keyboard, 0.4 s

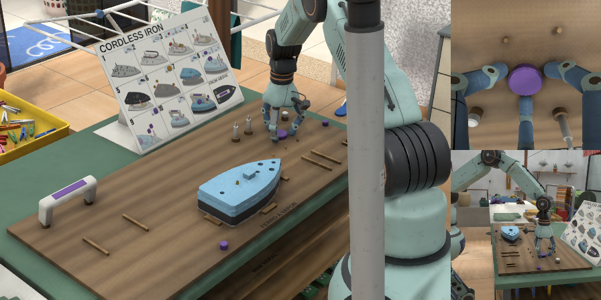R 143 883 1612, 0 100 0, -99 0 -14, 49, tips 0 -33 146, 29 16 146, -28 16 147. Base. Camera 912, 0 50 86, 100 0 0

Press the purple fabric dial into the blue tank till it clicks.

> x24 thumb 0 7 0 index -6 -3 0 middle 7 -4 0
